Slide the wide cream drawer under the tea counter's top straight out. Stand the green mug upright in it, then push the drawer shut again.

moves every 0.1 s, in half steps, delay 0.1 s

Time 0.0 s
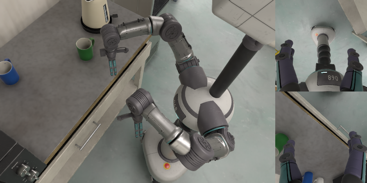C560 R489700393500600500523500403083t500450596i508549597m492549597e543659408 L515699327500600500476500597083t500550596i508451597m492451597e557669293

hold
R500504500 L500504500
R500518500e500518500 L500516500e500518500
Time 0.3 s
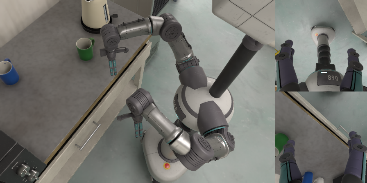C560 R489700393500600500523500403083t500450596i508549597m492549597e543659408 L515699327500600500476500597083t500550596i508451597m492451597e557669293

R500534500e500536500 L500534500e500534500
R500544500e500542500 L500546500e500544498
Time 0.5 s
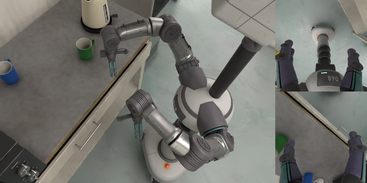C560 R489703393500600500523500403083t500450596i508549597m492549597e542660408 L515702327500600500476500597083t500550596i508451597m492451597e557670293

R502548500e500540502 L502550500e499542496
R502546500e500540502 L502546500e500542498
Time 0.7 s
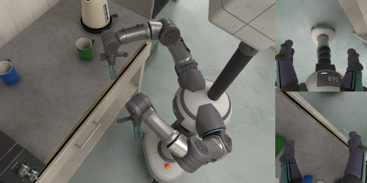C560 R489708393500600500523500403083t500450596i508549597m492549597e542665408 L515707327500600500476500597083t500550596i508451597m492451597e557675293

R500540500e500540500 L500540500e500542500
R500538500e500540500 L500538500e500540500
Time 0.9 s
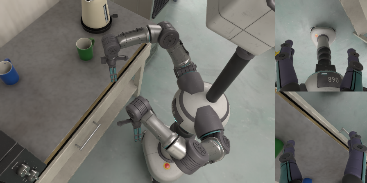C560 R489713393500600500523500403083t500450596i508549597m492549597e543669409 L515712327500600500476500597083t500550596i508451597m492451597e557679293

R500538500e500540500 L500538500e500540500
R500532502e502540498 L500530500e501538504
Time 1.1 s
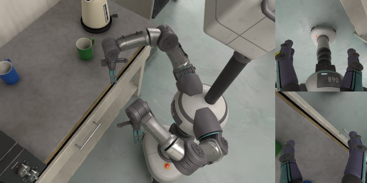C560 R489717393500600500523500403083t500450596i508549597m492549597e542674408 L515716327500600500476500597083t500550596i508451597m492451597e557684293

R500516502e502530498 L500516500e501526506
R502504500
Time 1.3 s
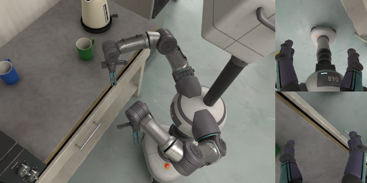C560 R489720393500600500523500403083t500450596i508549597m492549597e542678408 L515719327500600500476500597083t500550596i508451597m492451597e557688293

hold
hold
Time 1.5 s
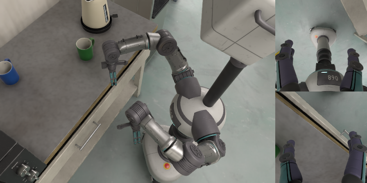C560 R489720393500600500523500403083t500450596i508549597m492549597e543680408 L515719327500600500476500597083t500550596i508451597m492451597e557690293

R500500500
hold
Rt500498499i500503499m500503499
Rt500490495i500510495m500510495
Rt500483489i500518489m500518489
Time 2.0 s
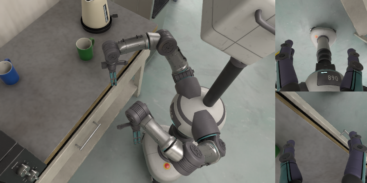C560 R489720393500600500523500403083t500450596i508549597m492549597e543679408 L515719327500600500476500597083t500550596i508451597m492451597e557689293

Rt500480485i500520485m500520485
Rt500485487i500516487m500516487
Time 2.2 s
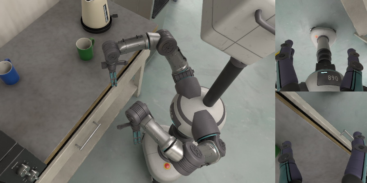C560 R489720393500600500523500403083t500445594i508554595m492554595e543679408 L515720327500600500476500597083t500550596i508451597m492451597e557689293

hold
hold
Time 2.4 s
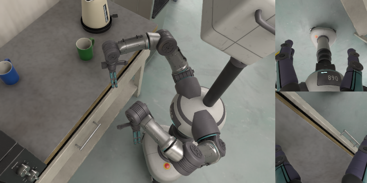C560 R489720393500600500523500403083t500431583i508569584m492569584e543679408 L515720327500600500476500597083t500550596i508451597m492451597e557689293

hold
R492498510499500504500i500499501m500499501 L498504500498504502500t500499500i500501500m500501500
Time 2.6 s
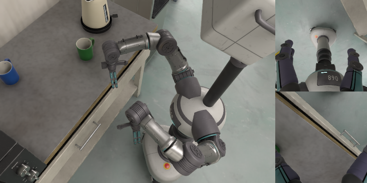C560 R489720393500600500523500403083t500428579i508572580m492572580e543679408 L515720327500600500476500597083t500550596i508451597m492451597e557689293

R482496524498498511500t500504503i500496504m500496504 L494508499495510505500t500496500i500504500m500504500
R468492545495498517500t500507507i500492507m500492507 L488516500490518510500t500492500i500508500m500508500
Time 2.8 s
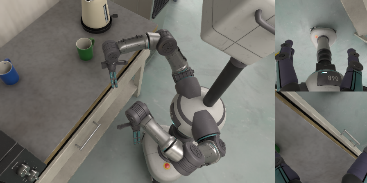C560 R488720394498600500523500403083t500427579i508573580m492573580e542680409 L514720327499600500478500597083t500550596i508451597m492451597e557689293

R455490564492498524500t500509508i500490508m500490508 L484524501487524515500t500490500i500510500m500510500
R446488578492496530500t500506504i500488508m500488508 L482526501485528515500t500489500i500511500m500511500
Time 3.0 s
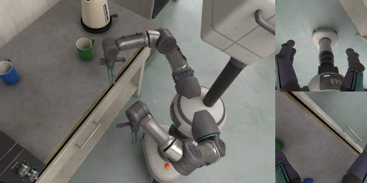C560 R486720397494600499524500403083t500430582i508571582m492571582e542680411 L514721327497600498482502598083t500547596i508453597m492453597e556690294

R441488585490496534500i500490506m500490506 L480528502483530516500t500491500i500511500m500511500
R442488589490496534500t500500499i500497502m500497502 L480530504483530518500t500493500i500511500m500511500
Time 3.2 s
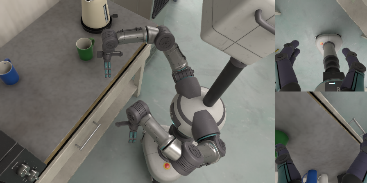C560 R481719404485599495525499403083t500436587i508564587m492564587e542682417 L511724327491599493491507599070t500541596i508460597m492460597e556690294

R444488590490496534500t500489490i500497502m500497502 L482530503485530517500t500495500i500511500m500511500
R448486589491496536500t500503502 L482528503485530517500t500495500i500511500m500511500
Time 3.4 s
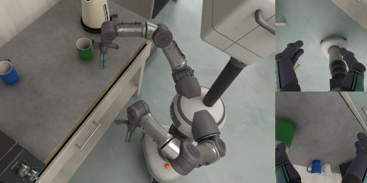C560 R472717416469595490527499404083t500438588i508558591m492558591e540684422 L509728328481597486504515599055t500535596i508468597m492468597e555691294

R452488591490496534500t500513508i500490505m500490505 L483528505483530516500t500494500i500510500m500510500
R462490591492496532500t500503502i500499501m500499501 L483530507483530516500t500493500i500505500m500505500
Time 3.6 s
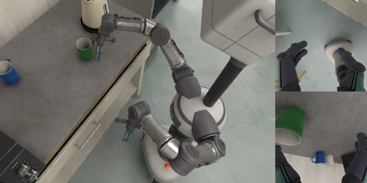C560 R468716423460591487529499404083t500433585i508558591m492558591e539688428 L507730328476596484512519597049t500533596i508473597m492473597e555691294

R473492585493496530500t500501500 L483532505485530517500t500492500i500504500m500504500
R485492562494498522500t500499500 L485530505485530517500t500492500
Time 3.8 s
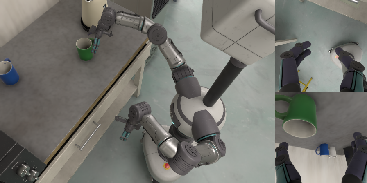C560 R462715433449584483530499405083t500441591i508554594m492554594e537693432 L505733328468593481522527594040t500529596i508478597m492478597e554692294

R495496538496500513500t500507504i500497501m500497501 L485530505483530518500t500495499i500507499m500507499
R501498518t500516508i500488505m500488505 L485530507483530518500t500499500i500501500m500501500
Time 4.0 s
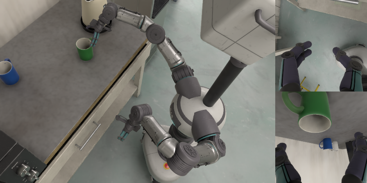C560 R460714443440577480531500405083t500439589i508556593m492556593e536696435 L502738329458588480532536588032t500524596i508480597m492480597e554692294

Rt500501501i500501500m500501500 L485530507485530515500t500496499i500502499m500502499
Rt500498499i500504498m500504498 L483532507485530515500t500499500i500498500m500498500
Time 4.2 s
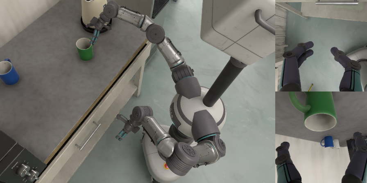C560 R460714446438576480531500405083t500446593i508552595m492552595e537697437 L500741330450584479539544581027t500521596i508483597m492483597e553693294

Rt500494497 L483532507483530518500i500498500m500498500
L485530507483530518500
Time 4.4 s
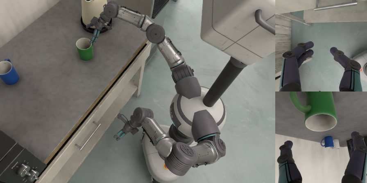C560 R460713446438576480531500405083t500445593i508553595m492553595e537697437 L498744331443580481546551573026t500520596i508483596m492483596e552694294

L485530505485530517500
L485530507485528517500
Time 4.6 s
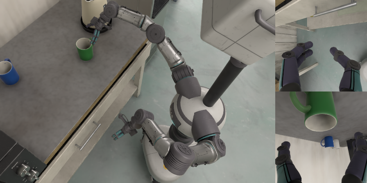C560 R460713446438576480531500405083t500443592i508556593m492556593e537697437 L497748332435574482550558564028t500520596i508481597m492481597e551695295

L485530507483528518500
L485532507483530516500
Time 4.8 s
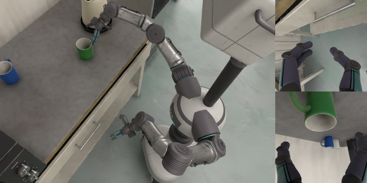C560 R460713446438576480531500405083t500443592i508556593m492556593e537697437 L495750332430570485552563557028t500520596i508481597m492481597e550697295

L485532507485530515500
L485532507485530517500
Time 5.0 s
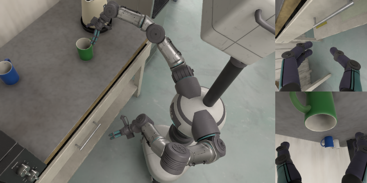C560 R460713446438576480531500405083t500443592i508556593m492556593e537697437 L493754333424564490554572544028t500520596i508481597m492481597e548698296

L485530507483530518500
L485530507483530518500
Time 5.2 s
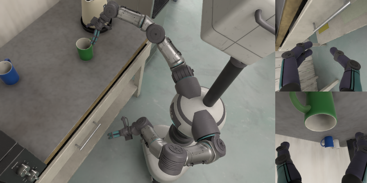C560 R460713446438576480531500405083t500443592i508556593m492556593e537697437 L492757334420560494554576537028t500520596i508481597m492481597e546701295

L483530507485530517500
L483530507485530515500e486536490
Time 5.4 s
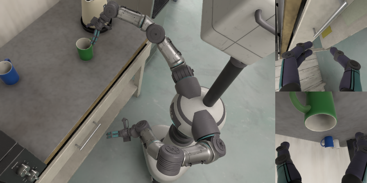C560 R460713446438576480531500405083t500443592i508556593m492556593e537697437 L490761335415553501552583522028t500520596i508481597m492481597e545704295

L485530507483530516500
L485530507483530518500
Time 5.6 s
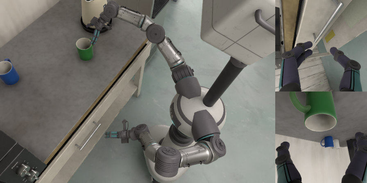C560 R460713446438576480531500405083t500443592i508556593m492556593e537697437 L488765336413548508549587512028t500520596i508481597m492481597e543708294

L485530509483530518500
L485530507485530517500
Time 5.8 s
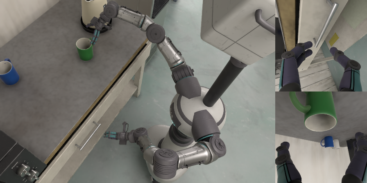C560 R460713446438576480531500405083t500443592i508556593m492556593e537697437 L486768337411543515544590501028t500520596i508481597m492481597e542712294

L485528507487528515500
L489520504488520512500
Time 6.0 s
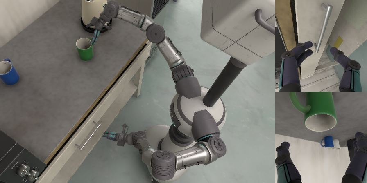C560 R460713446438576480531500405083t500443592i508556593m492556593e537697437 L484771338411538523537592491028t500520596i508481597m492481597e541716293

L494512503491512508500
L498506502496506503500
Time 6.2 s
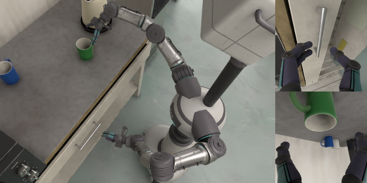C560 R460713446438576480531500405083t500443592i508556593m492556593e537697437 L483774338411535528532593483028t500520596i508481597m492481597e540719293

hold
hold
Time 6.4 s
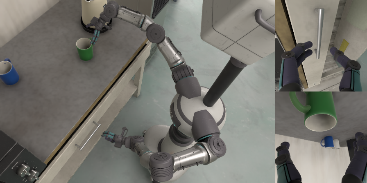C560 R460713446438576480531500405083t500443592i508556593m492556593e537697437 L483775339411535530530593481028t500520596i508481597m492481597e540719293

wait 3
L500498500
hold
L500498500
hold
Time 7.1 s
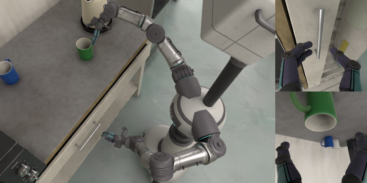C560 R460713446438576480531500405083t500443592i508556593m492556593e537697437 L482774339411535530530593481028t500520596i508481597m492481597e540719293

hold
R496510499 L491502504
R489524496 L479506508
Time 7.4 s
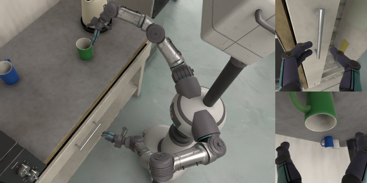C560 R460713446438576480531500405083t500443592i508556593m492556593e537697437 L482774339411535530530593481028t500520596i508481597m492481597e540719293

R481540496 L468510514
R476550492t500502502i500499501m500499501 L459514518t500498500i500502500m500502500
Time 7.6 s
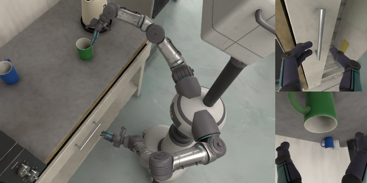C560 R459716445438576480531500405083t500443592i508556593m492556593e536697437 L480775340411535530530593481028t500520596i508481597m492481597e539720294

R474556493t500505504i500495503m500495503 L453516519t500495500i500505500m500505500
R474554493t500507504 L454518517
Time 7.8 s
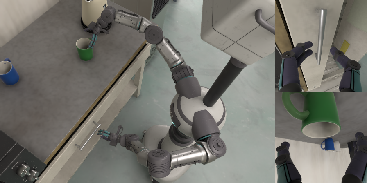C560 R456721444438576480531500405083t500443592i508556593m492556593e535699437 L476776341411535530530593481028t500520596i508481597m492481597e538723297

R480544494t500509503i500494503m500494503 L464514513t500495500i500505500m500505500
R487530494t500508501i500495502m500495502 L475508509t500495500i500505500m500505500
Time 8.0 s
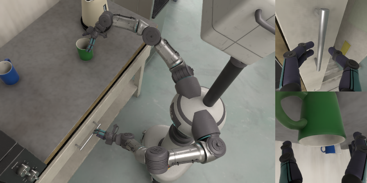C560 R453728444438576480531500405083t500447595i508553595m492553595e533702437 L470779343411535530530593481021t500517596i508484597m492484597e537726301

R493514497t500504500i500495501m500495501 L489504504t500495500i500505500m500505500
Rt500495498m500499500 Lt500495500i500505500m500505500
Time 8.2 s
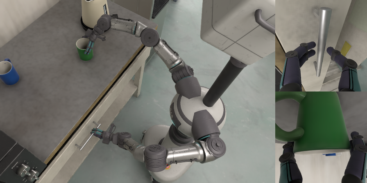C560 R451731443438576480531500405083t500452596i508550596m492550596e531704436 L467780344411535530530593481016t500514596i508487597m492487597e536728303

Ri500495500m500502499 Lt500495500i500505500m500505500
Ri500494500 Lt500495500i500505500m500505500
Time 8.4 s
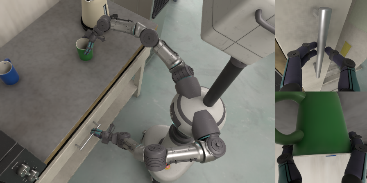C560 R451732443438576480531500405083t500453596i508548597m492549596e531704436 L467780345411535530530593481012t500512596i508489597m492489597e536729303

Rm500502500 Lt500495500i500505500m500500499
Rt500503502i500499501m500496502 Lt500500499i500506500
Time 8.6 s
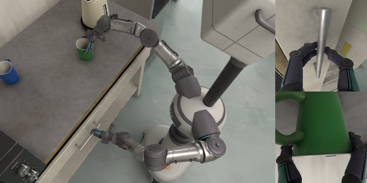C560 R451732443438576480531500405083t500448595i508545597m492550596e531704436 L467780345411535530530593481007t500509596i508491597m492490597e536728303

Rt500517505i500491502m500486504 Lt500490495i500508496m500510496
Rt500529505i500480502m500476504 Lt500480488i500515492m500519492
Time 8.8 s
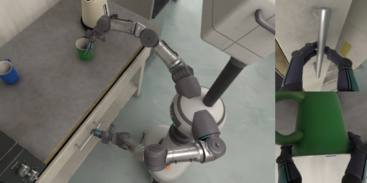C560 R451732443438576480531500405083t500448595i508544597m492550596e531704436 L467780345411535530530593481006t500509596i508493598m492489597e536728303

Rt500536502i500471500m500472503 Lt500474481i500520487m500523488
Rt500530501i500468500m500474503
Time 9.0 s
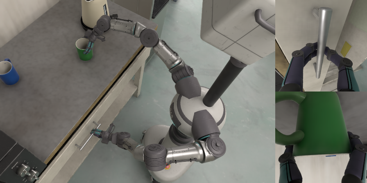C560 R451732443438576480531500405074t500457597i508542597m492544597e531704436 L467780345411535530530593481002t500507596i508495597m492492597e536729304

Ri500468499 Lm500521488
Li500517490
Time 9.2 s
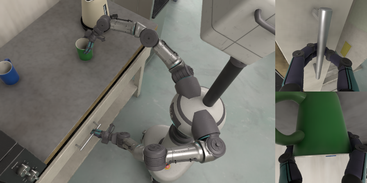C560 R451732443438576480531500405073t500458598i508542597m492543597e531704436 L467780345411535530530593481000t500506595i508496596m492493596e536729304

Lt500477483i500516490
R502498498
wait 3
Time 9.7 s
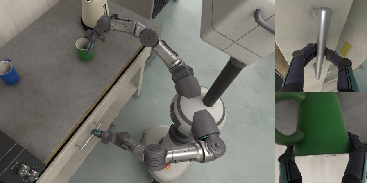C560 R451732443438576479531500405073t500458598i508542597m492543597e531704436 L467780345411535530530593481000t500505595i508497595m492494596e536729304

R502486500 L509496494
R505470495500498502500 L518496488
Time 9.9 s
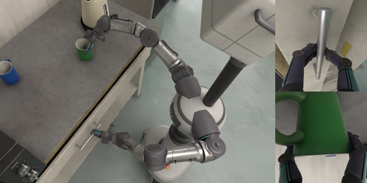C560 R451732443438576479531500405073t500458598i508542597m492543597e531704436 L467780345411535530530593481000t500505595i508497595m492494596e536729304

R512448479500488502500 L533496479
R525436459500478500500 L549496470
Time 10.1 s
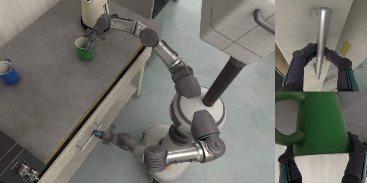C560 R452728442438576478533500406073t500458597i508541597m492543598e531703436 L469780343411535530530593481000t500505595i508497595m492493596e536728302

R539452436500470500500 L565496459e519486439
R549478417500466500500t500527501i500468499 L580496450e526482432
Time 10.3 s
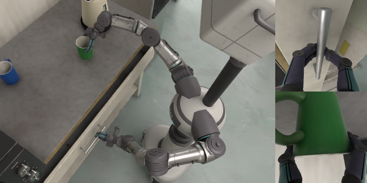C560 R453723438440576474539500408073t500457597i508541597m492543598e532701435 L473780341411535530530593481000t500505595i508497595m492493596e537726299

R554492408500464500500 L589496444
R553496406500464500500 L591496444
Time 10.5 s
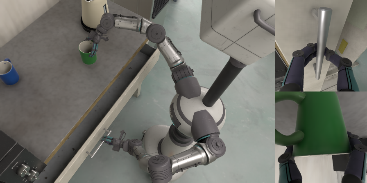C560 R460721427445576465554500416073t500457597i508541597m492542598e537697436 L483780335411535530530593481000t500505595i508497595m492494596e540725291

R553498406500464500500 L591496444
R553498406500464500500 L591496444
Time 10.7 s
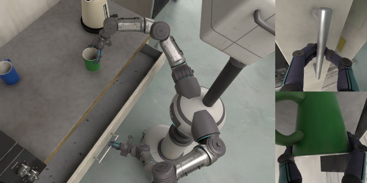C560 R464721419449576459562500422073t500457597i508541598m492542598e541694438 L490780330411535530530593481000t500505595i508497595m492494596e543723285

R554498408500464500500 L591496444
R554498408500464500500 L588496447
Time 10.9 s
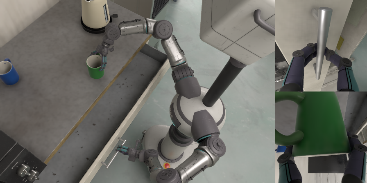C560 R469721408455576453572500431073t500457597i508541598m492542598e544692438 L499780325411535530530593481000t500505595i508497595m492494596e548722278

R551498407500464500500 L578496452e558502442
R551496407498462500500 L565496459
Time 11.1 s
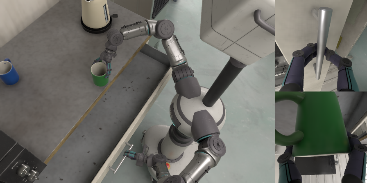C560 R477721396463576446583500444073t500457597i508541598m492542598e545691438 L510780318411535530530593481000t500505595i508497595m492494596e553722272

R552498409500462500500 L547496471
R550498409500464500500 L531496482
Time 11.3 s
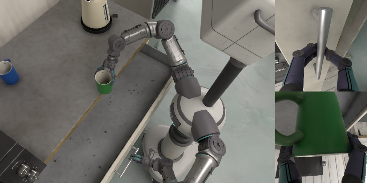C560 R481721388469575442589500454073t500457597i508541598m492542598e544690436 L515780315411535530530593481000t500505595i508497595m492494596e559722267

R547498414500466500500 L517496491
R543498425500470500500
